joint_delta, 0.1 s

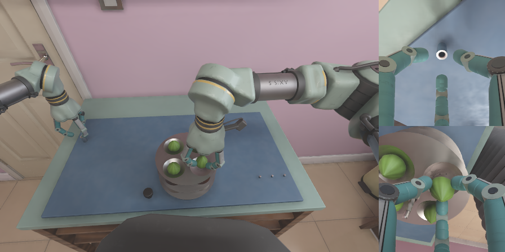R joints 93 18 -89 118 -124 108 72, 390 -9 171, 4 4 -100, -99 11 -3, 29, tips 0 -23 147, 19 11 147, -19 11 147. L joints 82 54 -91 67 -121 98 -17, 556 465 72, 0 0 -100, 100 0 0, 39, tips 0 25 146, 25 -14 147, -24 -14 147. Torso joints 363. Base. Camera 107 8 598, 69 5 -72, 7 -100 0

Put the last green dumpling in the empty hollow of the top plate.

R479501485504479487509485t500503499i496498498m504497498 L469492507483506468505493t500497500i496502500m505503500 B500500500
